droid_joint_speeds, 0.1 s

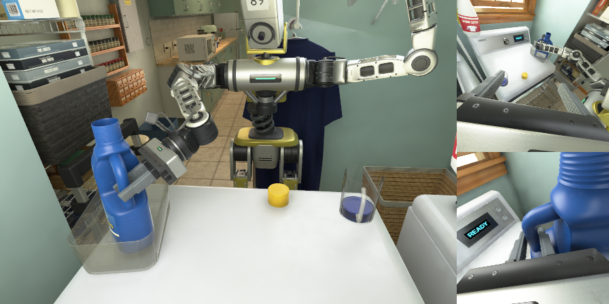R joints 102 6 -126 41 54 -69 -86, 741 -261 1148, 65 -65 -38, -70 -71 1, 24. L joints 108 67 -19 103 -60 107 18, 272 285 1463, 62 -63 -47, -71 -70 0, 110. Torso joints 473. Camera 1144 30 1453, -87 -16 -46, -15 99 -5

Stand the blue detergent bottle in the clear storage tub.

[0.01, 0.04, 0.00, 0.09, -0.04, 0.02, 0.13, 1.00, 0.00, 0.00, 0.00, 0.00, 0.00, 0.00, 0.00, 0.00, -0.001]
